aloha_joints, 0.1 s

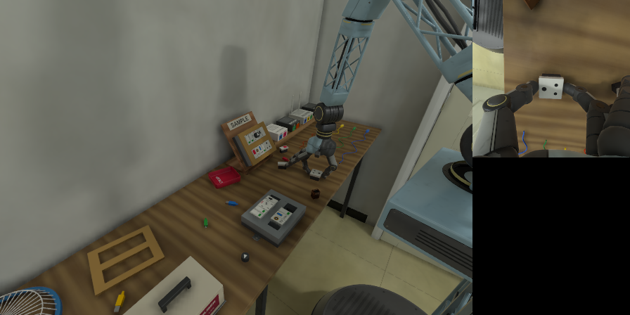R joints 10 41 -3 129 13 10 -45, 527 -100 834, -1 0 -100, 93 36 0, 45, tips 0 -36 176, 30 125 157, 0 32 178, -30 124 157. Torso joints 572. Camera 87 687 1431, 67 -52 -53, -62 -79 -2
[0.166, 0.721, -0.053, 2.260, 0.226, 0.172, -0.793, 0.30, 0.000, -0.036, 0.176, 0.030, 0.125, 0.157, 0.000, 0.032, 0.178, -0.030, 0.124, 0.157, 0.572]

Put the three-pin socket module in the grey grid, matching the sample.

[0.167, 0.721, -0.052, 2.261, 0.226, 0.169, -0.794, 0.18, 0.000, -0.032, 0.175, 0.030, 0.122, 0.159, 0.000, 0.026, 0.177, -0.030, 0.122, 0.159, 0.572]
